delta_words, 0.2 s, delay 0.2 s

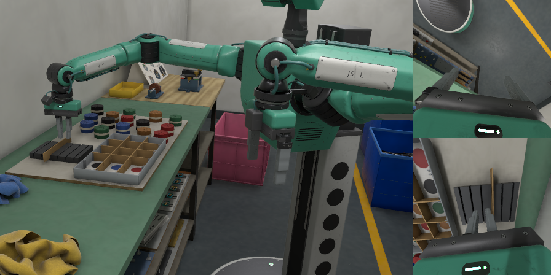R -461 506 1377, 0 100 0, -100 0 5, 17. L 132 326 768, 0 100 0, 32 0 -95, 110. Base. Camera 594, 2 34 94, 100 -5 0

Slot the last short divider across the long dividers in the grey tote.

R left 30 down 9 away 9 cw 6 L right 0 B500500500
